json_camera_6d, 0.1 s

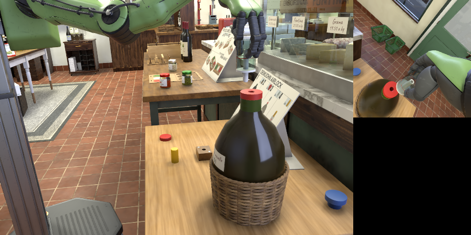R 156 -151 641, 4 94 35, 30 32 -90, 35, tips 15 21 124, 25 71 125, 7 71 125, -10 43 56. Base. Camera 510, -5 -94 -35
{"arm": {"position": [0.156, -0.151, 0.641], "rotation": [0.953, -0.143, 0.268, 0.301, 0.322, -0.898], "gripper": 0.035, "thumb": [0.015, 0.021, 0.124], "index": [0.025, 0.071, 0.125], "middle": [0.007, 0.071, 0.125], "ring": [-0.010, 0.043, 0.056]}, "base": [0.000, 0.000, 0.000]}

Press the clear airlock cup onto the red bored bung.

{"arm": {"position": [0.157, -0.151, 0.641], "rotation": [0.952, -0.146, 0.268, 0.302, 0.317, -0.899], "gripper": 0.021, "thumb": [0.020, 0.066, 0.105], "index": [0.021, 0.047, 0.117], "middle": [0.005, 0.049, 0.116], "ring": [-0.010, 0.043, 0.056]}, "base": [0.000, 0.000, 0.000]}
